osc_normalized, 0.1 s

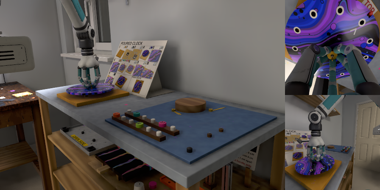R 533 392 63, 1 0 -100, -27 -96 0, 20, tips 0 -18 147, 17 -6 146, 11 14 147, -10 15 147, -18 -7 146. Base. Camera 19 -708 295, 59 77 -24, 79 -61 -4

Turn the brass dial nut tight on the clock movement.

[0.001, 0.001, -0.003, 0.000, 0.001, -0.116, 0.92, 0.000, -0.023, 0.010, 0.028, -0.004, 0.016, 0.028, 0.022, 0.016, -0.016, 0.028, 0.016, -0.032, -0.009, 0.016, 0.000, 0.000, 0.000]
